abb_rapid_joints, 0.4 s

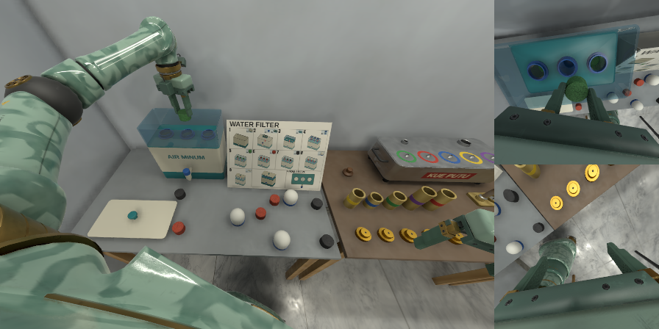R joints 94 72 -88 124 -126 110 -163, 385 -318 270, 0 0 -100, 0 -100 0, 110. L joints 95 58 -77 70 130 -125 58, 535 459 328, 0 -2 -100, 3 -100 2, 40. Torso joints 343. Base. Head 24 48. Camera 136 32 638, 61 27 -74, 41 -91 0
T_ROB_R: MoveAbsJ [93.8,71.8,-87.6,124.5,-126.3,109.9,-162.8], vmax, fine, tool0;
T_ROB_R: g_MoveTo 110.0;
T_ROB_L: MoveAbsJ [95.2,58.0,-77.1,70.4,130.4,-125.3,57.7], vmax, fine, tool0;
T_ROB_L: g_MoveTo 40.4;
Set_torso [343.2];
Set_base [0.0,0.0,0.0];
Set_head [23.9,47.9];

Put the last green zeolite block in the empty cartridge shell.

T_ROB_L: MoveAbsJ [86.5,57.8,-74.4,64.9,120.5,-114.7,45.8], vmax, fine, tool0;
T_ROB_L: g_MoveTo 30.5;
Set_base [-0.1,0.0,0.0];
